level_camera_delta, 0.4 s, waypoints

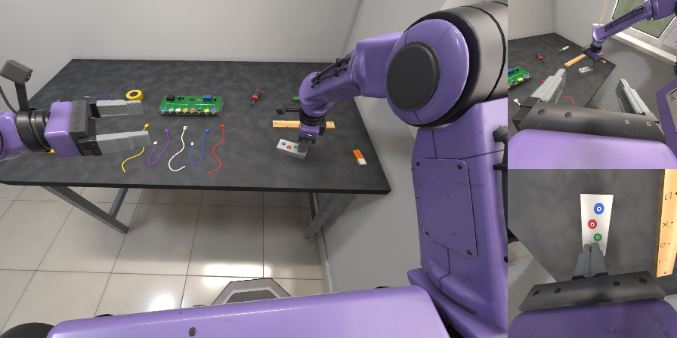R 161 510 443, 1 100 0, 19 0 98, 4. L -218 265 293, 88 24 41, 44 -7 -90, 94. Camera 546, 0 82 57, 100 0 0

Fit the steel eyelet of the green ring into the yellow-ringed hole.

R499502500501501500496 L500500500
